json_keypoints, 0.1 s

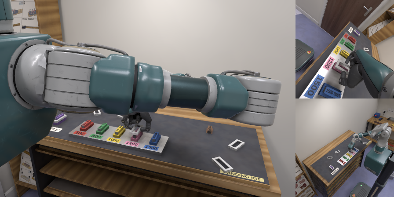R 426 -133 52, 0 0 -100, -1 100 0, 16, tips 17 25 107, 17 67 108, 6 45 64, -10 42 57, -22 41 52. Base. Camera -244 -396 456, 89 29 -36, 32 -95 1
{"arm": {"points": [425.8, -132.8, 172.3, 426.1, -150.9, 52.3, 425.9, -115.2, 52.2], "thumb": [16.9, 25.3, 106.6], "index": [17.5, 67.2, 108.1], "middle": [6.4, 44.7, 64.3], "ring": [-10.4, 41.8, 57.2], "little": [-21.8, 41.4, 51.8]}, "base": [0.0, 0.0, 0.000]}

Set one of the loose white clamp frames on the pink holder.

{"arm": {"points": [426.0, -134.0, 171.2, 426.3, -144.6, 51.2, 426.2, -123.9, 51.1], "thumb": [16.9, 28.1, 105.3], "index": [18.2, 62.3, 106.5], "middle": [6.4, 44.8, 64.4], "ring": [-10.6, 42.0, 57.1], "little": [-21.2, 40.6, 52.3]}, "base": [0.0, 0.1, 0.000]}
